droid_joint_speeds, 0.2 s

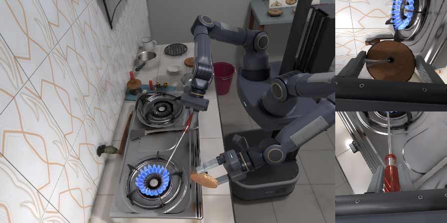R joints -19 69 51 75 98 -47 35, 503 271 196, 37 51 -78, 81 -59 0, 25. L joints 103 34 67 105 84 14 -56, 485 546 227, 94 6 -35, -35 1 -94, 92. Torso joints 480. Base. Camera 569 955 932, 1 -73 -69, -99 8 -11

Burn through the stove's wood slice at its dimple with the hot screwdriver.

[0.00, 0.00, 0.00, 0.00, 0.00, 0.00, 0.00, 1.00, 0.00, 0.00, 0.00, 0.00, 0.00, 0.00, 0.00, 0.25, 0.000, 0.000, 0.000, 0.00]
